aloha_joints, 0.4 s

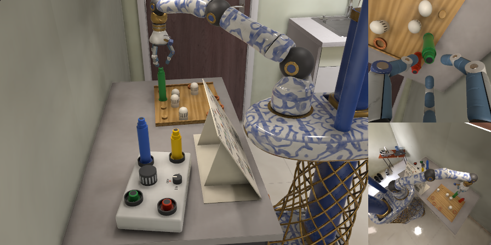R joints 38 61 -16 39 16 80 -51, 529 -442 1007, 4 -1 -100, 100 4 4, 46, tips 0 -31 146, 27 15 146, -27 15 146. Torso joints 577. Base. Camera 494 1039 1552, -4 -86 -51, -100 6 -3
[0.668, 1.060, -0.286, 0.682, 0.272, 1.388, -0.890, 0.32, 0.000, -0.031, 0.146, 0.027, 0.015, 0.146, -0.027, 0.015, 0.146, 0.577, 0.000, 0.000, 0.000]

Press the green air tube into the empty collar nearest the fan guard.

[0.660, 1.060, -0.291, 0.707, 0.268, 1.359, -0.881, 0.32, 0.000, -0.032, 0.146, 0.027, 0.015, 0.146, -0.027, 0.015, 0.146, 0.577, 0.000, 0.000, 0.000]
